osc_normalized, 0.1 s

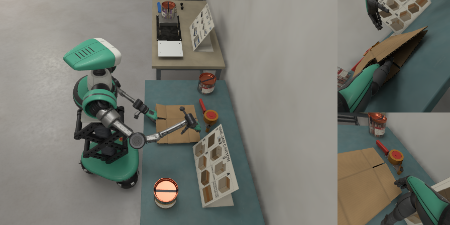R 594 -272 900, -30 6 -95, 87 43 -25, 96, tips 15 -12 123, 21 106 124, 4 107 125, -12 106 122, -28 104 103. L 390 -77 738, 18 -9 -98, -90 38 -20, 30, tips 55 -104 74, 27 -144 96, 5 -153 103, -18 -146 97, -41 -125 82. Base. Camera 280 -1173 2209, 12 63 -77, 99 -14 4

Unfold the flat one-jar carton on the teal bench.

[-0.052, -0.092, -0.003, 0.058, -0.034, 0.095, -1.00, 0.000, 0.000, 0.000, 0.000, 0.000, 0.000, 0.000, 0.000, 0.000, 0.000, 0.000, 0.000, 0.000, 0.000, 0.000, 0.000, 0.000, 0.000, 0.000, 0.000, 0.000, 0.42, 0.000, 0.000, 0.000, 0.000, 0.000, 0.000, 0.000, 0.000, 0.000, 0.000, 0.000, 0.000, 0.001, 0.008, 0.009, 0.000, 0.000, 0.000]
